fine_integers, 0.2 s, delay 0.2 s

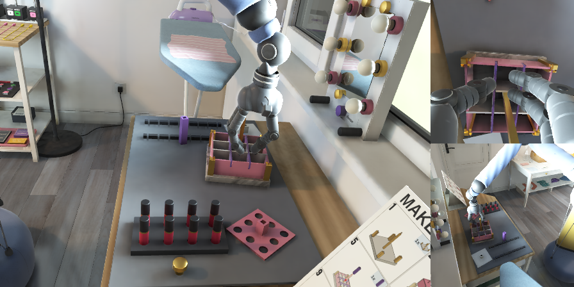R 507 -948 872, -4 6 -100, -63 77 7, 18, tips 0 -21 176, 15 19 178, -15 19 178. Base. Camera -219 -1343 1337, 71 49 -50, 61 -78 11
50669,-94796,87207,10468,-29437,-1119,1772,0,-2096,17612,1517,1908,17781,-1517,1945,17798,0,0,0

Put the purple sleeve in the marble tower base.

45266,-87183,88531,12490,-28672,-944,3358,0,-2876,17609,1517,2721,17784,-1517,2759,17803,0,2,3
